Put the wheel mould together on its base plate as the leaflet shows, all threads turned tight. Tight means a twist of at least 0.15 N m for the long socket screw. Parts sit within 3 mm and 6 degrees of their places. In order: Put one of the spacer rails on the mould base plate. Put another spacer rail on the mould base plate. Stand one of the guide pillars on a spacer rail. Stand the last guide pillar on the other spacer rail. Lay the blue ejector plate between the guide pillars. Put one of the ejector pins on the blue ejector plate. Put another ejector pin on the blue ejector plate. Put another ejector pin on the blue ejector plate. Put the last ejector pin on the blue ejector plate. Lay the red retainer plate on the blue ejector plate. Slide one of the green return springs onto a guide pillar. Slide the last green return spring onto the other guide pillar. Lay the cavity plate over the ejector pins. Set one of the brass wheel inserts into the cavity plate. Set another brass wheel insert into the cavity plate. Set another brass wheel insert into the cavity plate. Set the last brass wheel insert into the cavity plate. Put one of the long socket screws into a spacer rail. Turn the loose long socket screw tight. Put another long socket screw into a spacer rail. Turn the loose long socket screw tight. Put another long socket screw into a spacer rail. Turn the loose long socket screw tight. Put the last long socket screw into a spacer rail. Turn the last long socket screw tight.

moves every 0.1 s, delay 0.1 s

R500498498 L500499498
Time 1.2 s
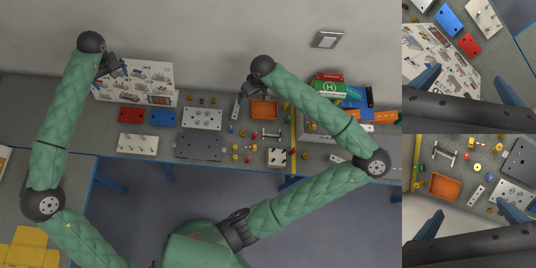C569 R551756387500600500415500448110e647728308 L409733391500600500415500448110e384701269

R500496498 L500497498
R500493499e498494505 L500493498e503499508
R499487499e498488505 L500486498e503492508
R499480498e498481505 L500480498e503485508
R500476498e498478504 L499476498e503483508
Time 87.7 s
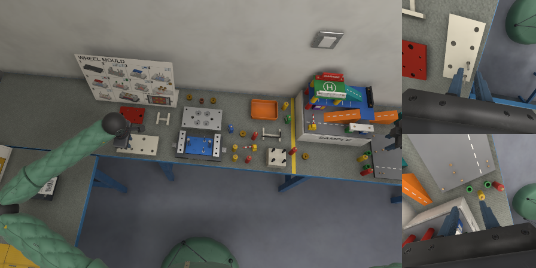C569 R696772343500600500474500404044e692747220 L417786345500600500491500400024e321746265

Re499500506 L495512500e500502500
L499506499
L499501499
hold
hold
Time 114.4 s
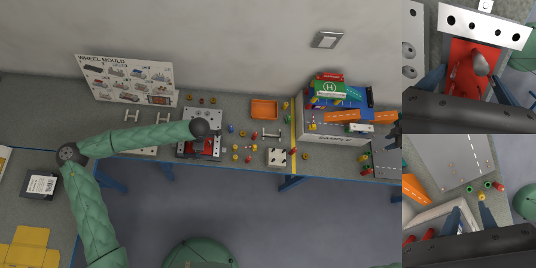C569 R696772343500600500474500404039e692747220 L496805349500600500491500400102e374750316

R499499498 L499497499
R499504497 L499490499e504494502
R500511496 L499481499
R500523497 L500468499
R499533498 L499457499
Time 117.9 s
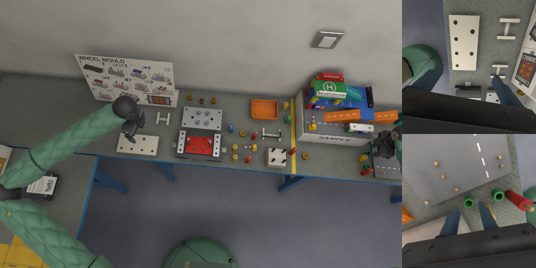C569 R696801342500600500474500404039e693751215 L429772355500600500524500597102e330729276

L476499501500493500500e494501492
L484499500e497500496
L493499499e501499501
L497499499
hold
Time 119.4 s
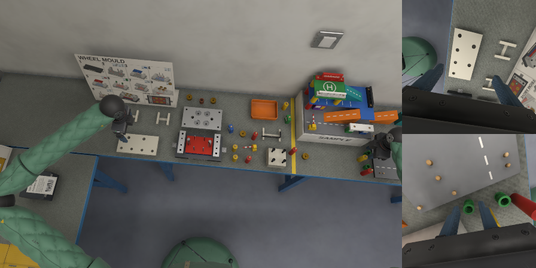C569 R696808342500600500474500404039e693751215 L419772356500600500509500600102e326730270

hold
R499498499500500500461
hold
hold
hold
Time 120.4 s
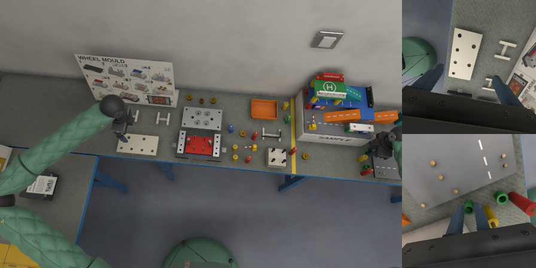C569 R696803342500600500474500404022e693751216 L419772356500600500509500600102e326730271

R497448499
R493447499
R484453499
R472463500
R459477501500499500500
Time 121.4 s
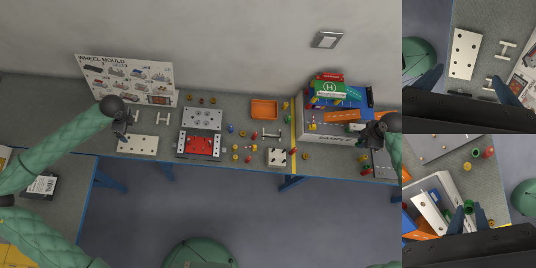C569 R666775343501600500476500403022e692748222 L419773356500600500509500600102e326729271

R442498501500498500500e495497523 Le503501504
R443498501
R443497501500498500500
R444498500
R444498500500498501500
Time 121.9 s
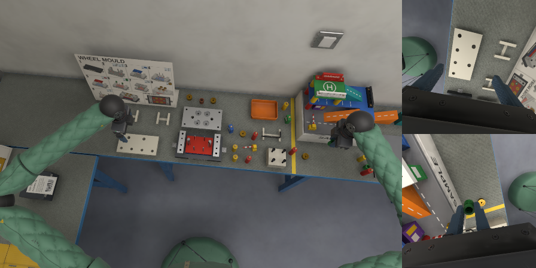C569 R636775344501600500479500402022e690747231 L419772356500600500509500600102e326729270

R444498501
R443499501500498501500e488495535
R443499501
R444497500500498500500
R443498500
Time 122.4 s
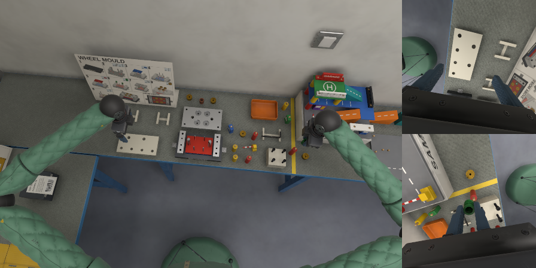C569 R607775345500600500482500402022e685745246 L419772356500600500509500600102e326729271

R444498501500498500500
R444498501e479496542
R444498501500498501500e477496542
R443498500e474495543
R444499500500498500500
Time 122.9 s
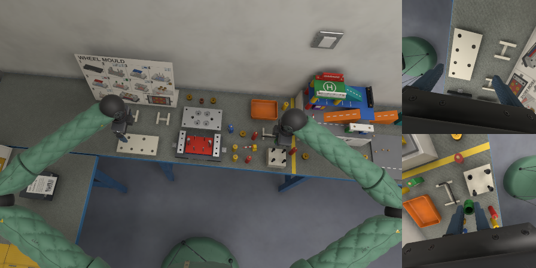C569 R578775346500600500485500401022e676743266 L419772356500600500509500600102e326729271

R445498501
R444499501500499500500
R443499501500498501500e466497542
R444499500
R444498500500498500500
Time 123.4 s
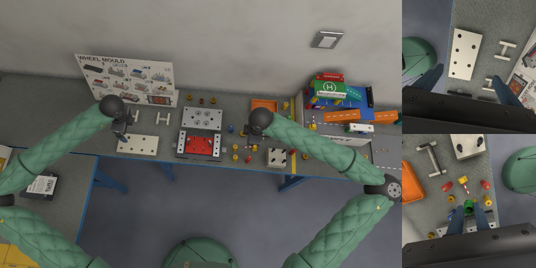C569 R549775347500600500488500401022e660741287 L418773356500600500509500600102e326729270

R443498500
R445498501501499500500e458497537
R446499501501499501500e458498534
R450499501500499501500e458499531
R457501500500499501500e462500526
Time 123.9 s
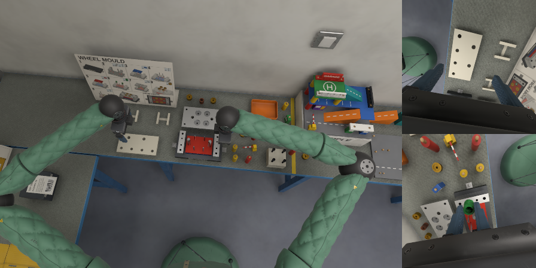C569 R519775347500600500490500401022e640738306 L418773356500600500509500600102e326729270

R468503500
R481507499
R492509499
R499506499
hold
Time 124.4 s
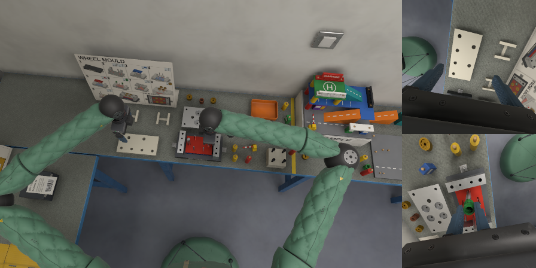C569 R507779348500600500491500400022e628739314 L418773356500600500509500600102e326729270

hold
hold
hold
hold
R503499499
hold
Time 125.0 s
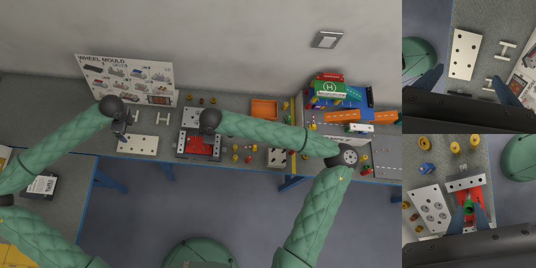C569 R507779348500600500491500400022e628739314 L418773356500600500509500600102e326729270

hold
hold
R501502499
R502507499
R502511498
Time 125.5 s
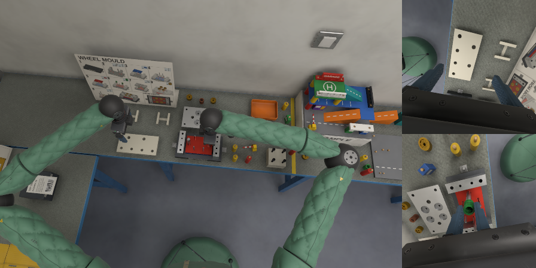C569 R508780348500600500491500400022e628739314 L418773356500600500509500600102e326729270

R502514499
R501522499
R501530499
R501530499
R501525499e499513501
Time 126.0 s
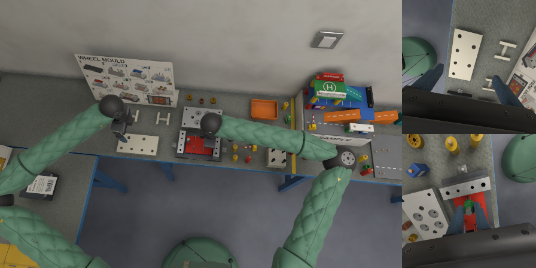C569 R508792348500600500491500400022e629745314 L418773356500600500509500600102e326729270

R501518499
R500509499
R501503499
hold
R501500499
hold
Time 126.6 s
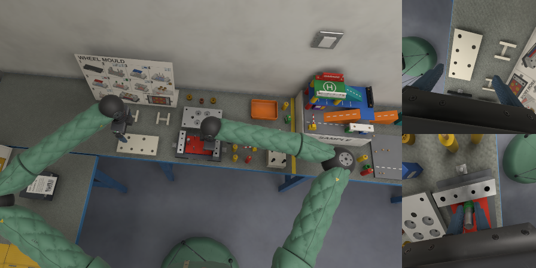C569 R508798348500600500491500400022e629749313 L418773356500600500509500600102e326730270

R501500499500500500517
hold
hold
hold
R501497499
R501491499
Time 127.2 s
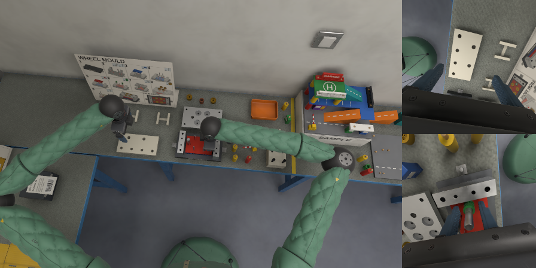C569 R508799348500600500491500400039e629749313 L418773356500600500509500600102e326730270

R501483499
R501471499
R503462499
R511464497
R523473496500501500500e515490490
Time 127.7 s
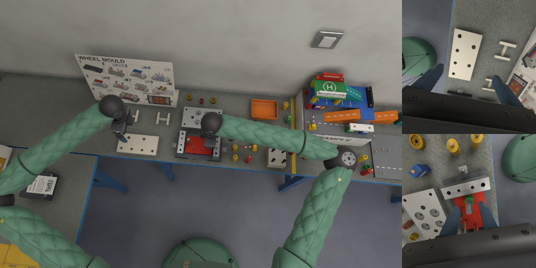C569 R509786348500600500491500400039e629744313 L418773356500600500509500600102e326730270

R538485495500503500500e528495481
R549493494500506500500e536499474
R556499492500509500500
R556498492500512500500
R556499492500513500500
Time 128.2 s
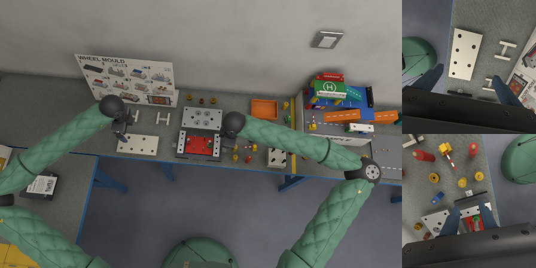C569 R531781345500600501481500402039e646741301 L418772356500600500510500600102e326729270

R555499492499513500500
R556499493499513500500e534502462
R557499493500514499500
R556498492500514499500
R556499492500514500500
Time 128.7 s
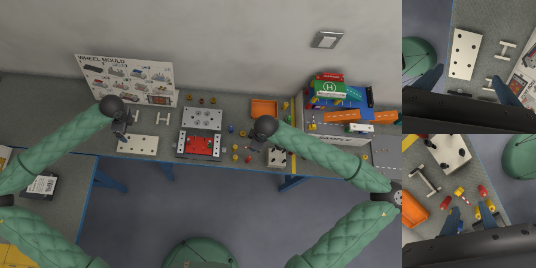C569 R560781341500600500457500410039e666743280 L418772356500600500509500600102e326729270

R555499493500513500500
R556499492500513500500e523502459
R556498492500513499500
R556498492500514499500
R554499493500514500500
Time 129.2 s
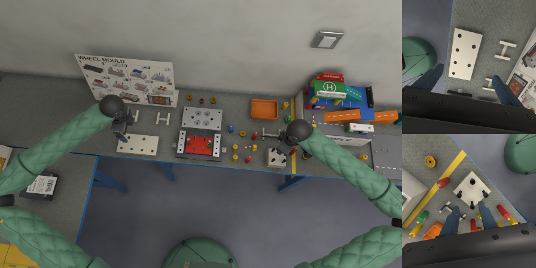C569 R589781338500600500437500422039e681745256 L419772356500600500509500600102e326729270

R556499493500514500500
R556498492500513500500
R555498492500513499500
R555498493500514499500
R554498493500514499500
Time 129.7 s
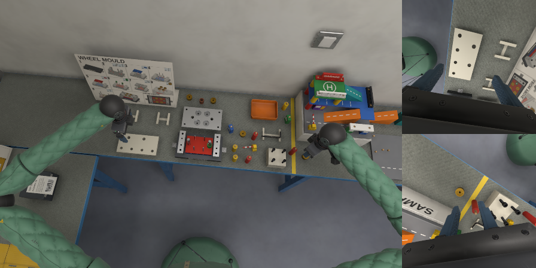C569 R618781334500600500420500440039e689747234 L419772356500600500509500600102e326729271

R555498492500514500500
R553498492500513500500
R555498492500513499500
R554498492500513499500
R554499492500513499500
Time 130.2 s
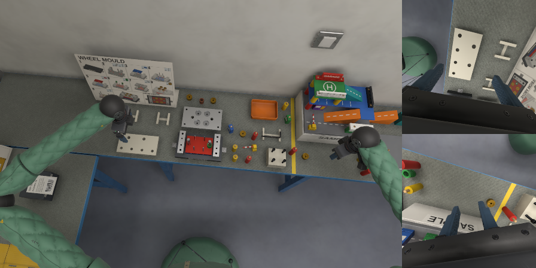C569 R647781331500600500408500461039e693749217 L419772356500600500509500600102e326729271

R555499492500514500500
R554498493500513500500
R555498493500513499500
R552502493500511499500
R550508493501509499500
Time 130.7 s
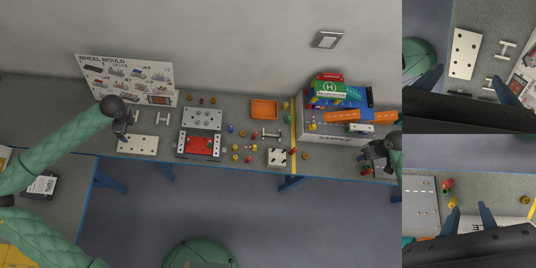C569 R676782328500600499401499484039e694749205 L419772356500600500509500600102e326729271

R541519494501506499500e501504494
R528528495e501505497
R516534497500501500500e501504500
R506531499e501501502
R501524499e501501504
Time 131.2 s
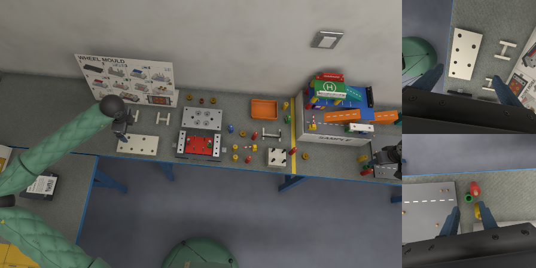C569 R692795326499600500400499492039e694750200 L419772356500600500509500600102e326730271

R499515499e501501504
R499505499e501501505
Re501501505
hold
hold
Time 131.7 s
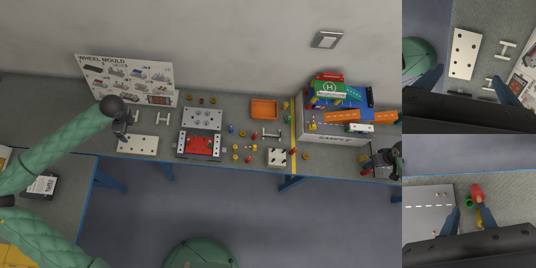C569 R693801326500600500400500492039e694750199 L419772356500600500510500600102e326730271

hold
hold
R498498499
R497498499
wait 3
R499503499500500499494
R499509499
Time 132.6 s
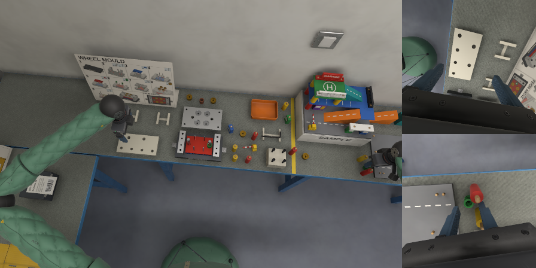C569 R692801326500600500400500492039e694750199 L419772356500600500509500600102e326730271

R499515499500500500500
R499518499
R499515499
R499509499
R499503499
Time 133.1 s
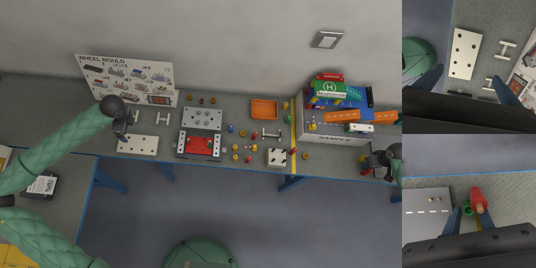C569 R692809326500600500400500492033e694750199 L419772356500600500509500600102e326730271

hold
hold
R500498499500500500467
hold
hold
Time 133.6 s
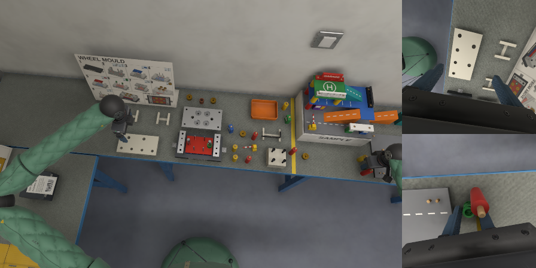C569 R692810326500600500400500492023e694750199 L419772356500600500509500600102e326730271

hold
R499497499
R499491499
R499482499
R499468499
R499457499
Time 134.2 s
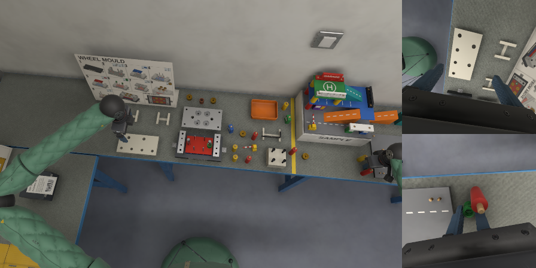C569 R692807326500600500400500492022e694750199 L419772356500600500509500600102e326730271

R497449500
R494447500
R485452501500499500500
R474462502500498500500
R460477504500495500500
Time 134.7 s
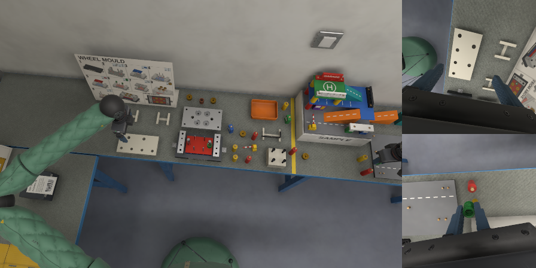C569 R689784326500600500400500491022e694749201 L419772356500600500509500600102e326730271

R450488505500493500500
R446495505500491500500
R445497505500489500500
R444498506500488500500
R443498506500488500500e496498528
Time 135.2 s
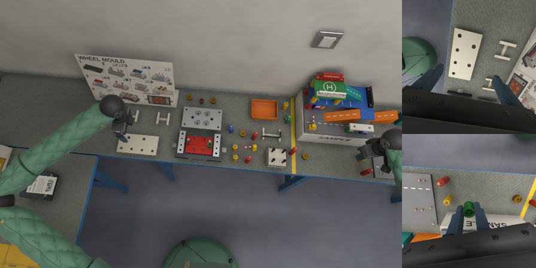C569 R665778329501600500402501478022e694749208 L419772356500600500509500600102e326730271

R443499506499488501500e496496530 Le503499504
R444498505500489501500
R442498505500488501500
R442498506500488500500
R444499506500488500500
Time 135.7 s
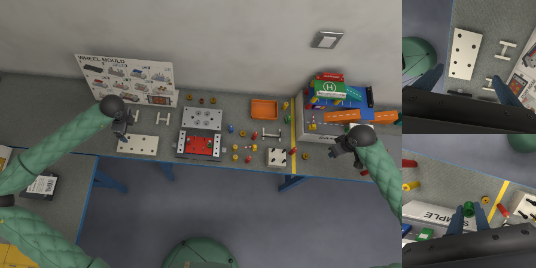C569 R636778332500600500409500458022e692748221 L419772356500600500509500600102e326729271

R445498506500489500500e490495540
R444498505500488501500
R445497505500488501500
R443498505500488500500
R444498506500489500500e482495547
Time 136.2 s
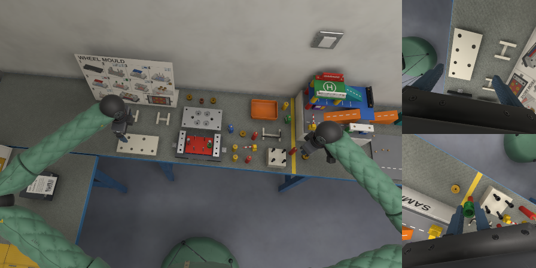C569 R608778335500600500420500440022e687746240 L419772356500600500509500600102e326729271

R443499506500488500500
R445498505500488500500
R444498505500488500500
R445498505500489501500
R444498506500489501500e472496547
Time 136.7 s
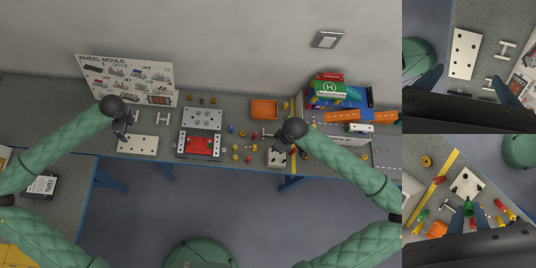C569 R579778339501600500435500424022e677744263 L419772356500600500509500600102e326730271

R444498506500488501500
R444498506501488500500
R446500505501489500500
R446498505500489500500e463498543
R445498505500488500500e459497543
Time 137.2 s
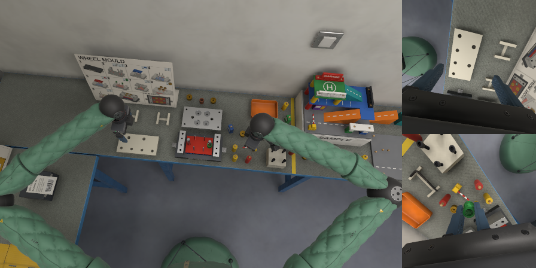C569 R550778342501600500452500412022e661742286 L418773356500600500509500600102e326729270

R446498505500488501500e458498540
R444499505500488501500e454499540
R446499506501489500500e454500537
R446499506501489500500e453501535
R446499505500488501500e450501533
